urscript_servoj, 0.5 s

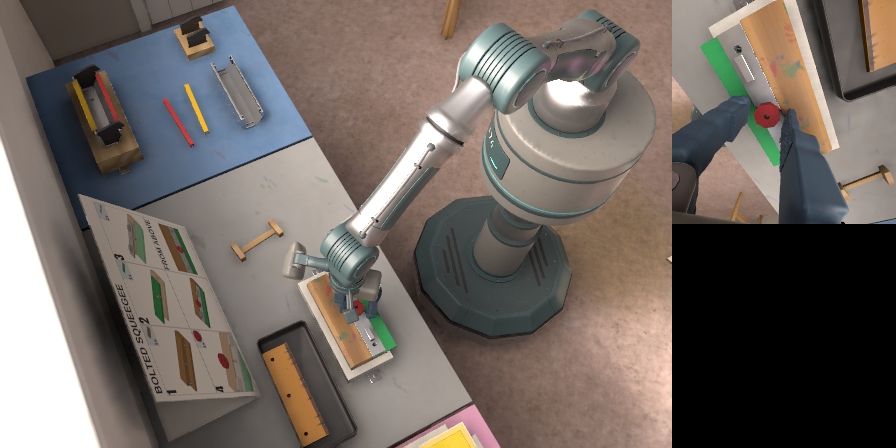R joints -35 54 77 0 49 144, 577 378 915, 0 0 -100, 94 -34 0, 42. Torso joints 244. Base. Camera 665 822 2111, -7 -46 -88, -99 12 1
servoj([-0.6059, 0.9350, 1.3408, 0.0005, 0.8625, 2.5205])
rq_move(135)
set_torso([0.244])
set_base([0.000, 0.000, 0.0000])

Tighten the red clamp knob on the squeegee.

servoj([-0.6371, 0.9489, 1.3023, 0.0005, 0.8851, 1.4220])
set_base([0.000, 0.000, 0.0001])
